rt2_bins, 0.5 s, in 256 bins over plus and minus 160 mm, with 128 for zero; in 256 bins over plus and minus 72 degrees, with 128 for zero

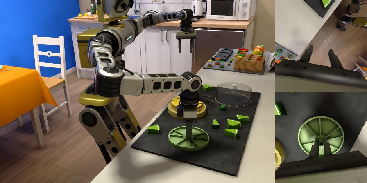R 423 -330 858, 0 -1 -100, 15 -99 1, 15. L 344 370 996, 0 0 -100, -98 -21 0, 53. Base. Camera 480 -1226 1411, -25 89 -39, 97 25 -5

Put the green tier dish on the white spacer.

0 127 140 188 128 128 166 255 128 128 128 128 128 128 133 128 128 128
